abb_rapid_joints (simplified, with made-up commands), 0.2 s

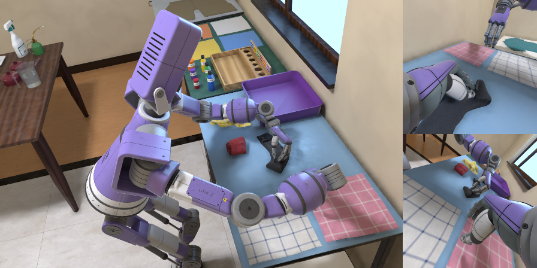R joints 93 25 -58 55 96 -83 -78, 585 -109 854, 0 0 -100, -17 99 0, 48, tips 15 15 124, 21 78 126, 4 79 125, -12 79 122. L joints 56 31 -22 78 82 -71 -15, 524 134 794, -33 -51 -80, -84 55 -1, 0, tips 15 -40 124, 22 -55 126, 4 -54 125, -13 -49 122. Torso joints 405. Base. Camera 302 -881 1876, -6 75 -66, 99 -3 -13
T_ROB_R: MoveAbsJ [92.6,24.7,-58.4,55.3,95.7,-83.4,-77.7], v10, fine, tool0;
T_ROB_R: g_MoveTo 47.8;
T_ROB_R: Set_thumb [15.2,15.4,124.4];
T_ROB_R: Set_index [21.0,77.9,125.5];
T_ROB_R: Set_middle [4.0,78.5,125.2];
T_ROB_R: Set_ring [-12.3,78.6,121.9];
T_ROB_L: MoveAbsJ [55.7,30.8,-21.9,77.8,82.0,-70.7,-14.7], v10, fine, tool0;
T_ROB_L: g_MoveTo 0.0;
T_ROB_L: Set_thumb [15.2,-40.4,123.9];
T_ROB_L: Set_index [21.6,-54.6,125.6];
T_ROB_L: Set_middle [4.2,-53.7,124.8];
T_ROB_L: Set_ring [-12.7,-49.3,121.6];
Set_torso [404.6];
Set_base [0.0,0.0,0.0];

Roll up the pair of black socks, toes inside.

T_ROB_R: MoveAbsJ [92.7,24.7,-58.4,55.2,95.7,-83.4,-77.7], v10, fine, tool0;
T_ROB_R: g_MoveTo 48.3;
T_ROB_R: Set_thumb [15.4,15.3,124.4];
T_ROB_R: Set_index [21.0,78.1,125.5];
T_ROB_R: Set_middle [4.1,78.8,125.0];
T_ROB_R: Set_ring [-12.3,78.7,121.9];
T_ROB_L: MoveAbsJ [54.7,31.9,-23.6,82.4,76.4,-68.1,-13.0], v100, fine, tool0;
T_ROB_L: Set_thumb [15.3,-43.7,123.3];
T_ROB_L: Set_index [21.3,-51.2,124.6];
T_ROB_L: Set_middle [4.2,-53.5,124.8];
T_ROB_L: Set_ring [-12.6,-49.1,121.6];
